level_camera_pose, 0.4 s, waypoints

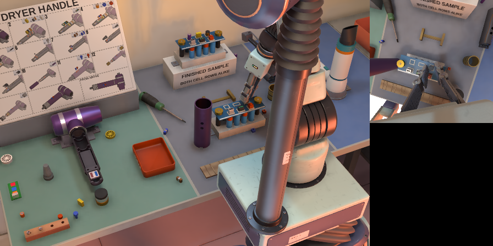R 191 1016 1214, -20 97 15, 60 0 80, 20. Base. Camera 1125, 0 68 73, 100 0 0
R548754553480597515560500580020 B500500500

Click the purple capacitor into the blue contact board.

R547750590483597519573500569020
